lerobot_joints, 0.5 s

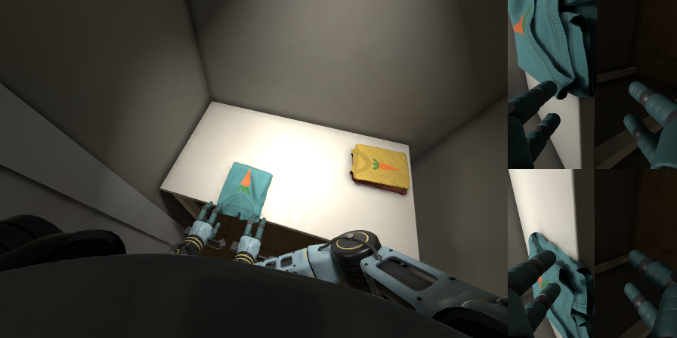R joints 31 -5 -124 76 -14 -98 -52, 280 38 5, 81 -9 -57, -57 7 -82, 67, tips 19 -42 131, 19 42 131, -19 42 131, -19 -42 131. L joints -49 4 -6 106 -50 -2 49, 298 197 5, 81 -9 -57, -57 6 -82, 67, tips 19 42 131, 19 -41 132, -19 -41 131, -19 41 131. Torso joints 836. Base. Camera 116 14 719, 49 10 -87, 19 -98 0
{"right_j1.pos": 31.0, "right_j2.pos": -4.9, "right_j3.pos": -123.7, "right_j4.pos": 75.8, "right_j5.pos": -14.0, "right_j6.pos": -97.5, "right_j7.pos": -51.6, "right_grip.pos": 60, "right_thumb_x.pos": 18.9, "right_thumb_y.pos": -41.7, "right_thumb_z.pos": 131.0, "right_index_x.pos": 18.6, "right_index_y.pos": 41.6, "right_index_z.pos": 131.4, "right_middle_x.pos": -18.6, "right_middle_y.pos": 41.6, "right_middle_z.pos": 131.2, "right_ring_x.pos": -18.6, "right_ring_y.pos": -41.6, "right_ring_z.pos": 130.9, "left_j1.pos": -48.9, "left_j2.pos": 4.2, "left_j3.pos": -6.2, "left_j4.pos": 105.6, "left_j5.pos": -50.2, "left_j6.pos": -2.5, "left_j7.pos": 49.1, "left_grip.pos": 60, "left_thumb_x.pos": 18.7, "left_thumb_y.pos": 42.1, "left_thumb_z.pos": 131.5, "left_index_x.pos": 18.6, "left_index_y.pos": -41.2, "left_index_z.pos": 131.6, "left_middle_x.pos": -18.6, "left_middle_y.pos": -41.5, "left_middle_z.pos": 131.3, "left_ring_x.pos": -18.6, "left_ring_y.pos": 41.4, "left_ring_z.pos": 131.4, "t1.pos": 835.6, "forward.pos": 0.0, "left.pos": 0.0, "turn_left.pos": 0.0}

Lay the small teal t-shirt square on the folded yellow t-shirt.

{"right_j1.pos": 32.6, "right_j2.pos": -4.0, "right_j3.pos": -122.6, "right_j4.pos": 75.8, "right_j5.pos": -13.6, "right_j6.pos": -95.6, "right_j7.pos": -52.3, "right_grip.pos": 61, "right_thumb_x.pos": 18.9, "right_thumb_y.pos": -41.7, "right_thumb_z.pos": 131.0, "right_index_x.pos": 18.6, "right_index_y.pos": 41.9, "right_index_z.pos": 131.4, "right_middle_x.pos": -18.6, "right_middle_y.pos": 41.9, "right_middle_z.pos": 131.2, "right_ring_x.pos": -18.6, "right_ring_y.pos": -42.0, "right_ring_z.pos": 130.9, "left_j1.pos": -45.5, "left_j2.pos": 6.4, "left_j3.pos": -8.3, "left_j4.pos": 104.7, "left_j5.pos": -48.5, "left_j6.pos": -5.6, "left_j7.pos": 49.5, "left_grip.pos": 60, "left_thumb_x.pos": 18.7, "left_thumb_y.pos": 41.7, "left_thumb_z.pos": 131.5, "left_index_x.pos": 18.6, "left_index_y.pos": -41.4, "left_index_z.pos": 131.6, "left_middle_x.pos": -18.6, "left_middle_y.pos": -41.7, "left_middle_z.pos": 131.3, "left_ring_x.pos": -18.6, "left_ring_y.pos": 41.6, "left_ring_z.pos": 131.4, "t1.pos": 835.7, "forward.pos": 0.0, "left.pos": 0.0, "turn_left.pos": 0.0}
